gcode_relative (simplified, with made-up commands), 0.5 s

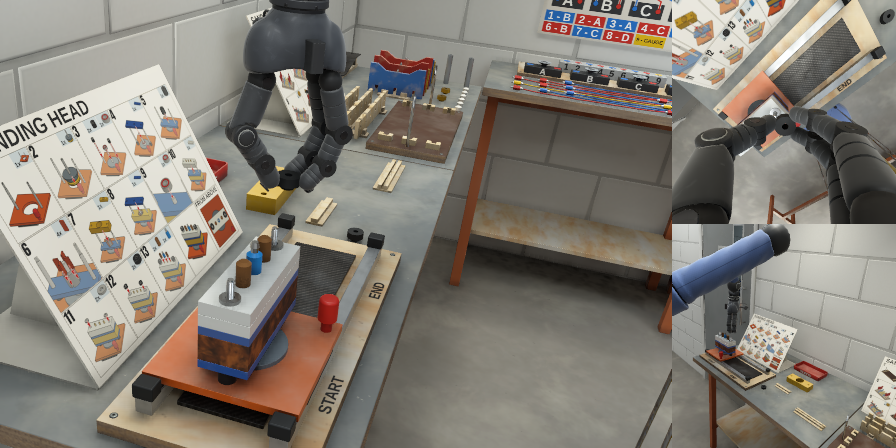R 651 -44 243, 0 1 -100, -76 -65 -1, 16, tips 0 -21 176, 15 16 177, -15 20 178. Base. Camera 494 626 521, 13 -89 -44, -98 -19 10

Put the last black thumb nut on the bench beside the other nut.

G91 G1 X-19.6 Y-118.7 Z-0.4 A-0.1 B0.1 C-13.9 S1.5
